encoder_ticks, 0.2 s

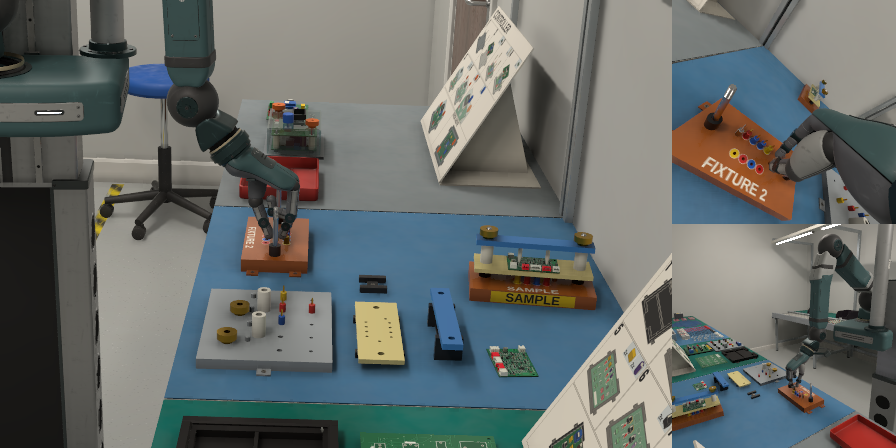R joints -78 44 134 -38 0, 140 434 46, 1 6 -100, 22 97 6, 0, tips 16 37 125, 16 56 126, 7 44 65. Torso joints 748. Base. Camera 1737 320 679, -93 12 -36, 11 99 4
1166,2547,3568,1619,2048,0,16,37,125,16,56,126,7,44,65,748,0,0,2048

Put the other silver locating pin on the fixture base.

1164,2556,3564,1614,2049,0,17,43,123,17,51,124,7,44,66,748,0,0,2048
